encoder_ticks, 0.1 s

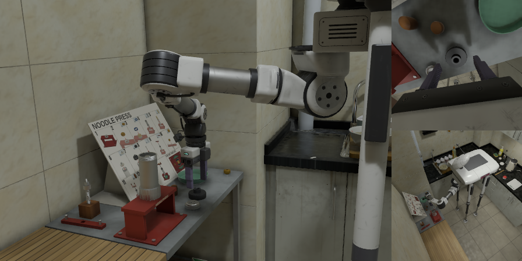R joints -34 102 112 120 91 65 -76, 626 -146 57, 1 0 -100, -13 -99 0, 74. Torso joints 655. Base. Camera 126 920 501, 41 -88 -23, -91 -42 -4
1657,3203,3327,3411,3085,2785,1182,74,655,0,0,2048

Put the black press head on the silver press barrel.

1659,3197,3336,3409,3095,2779,1180,74,655,0,0,2048
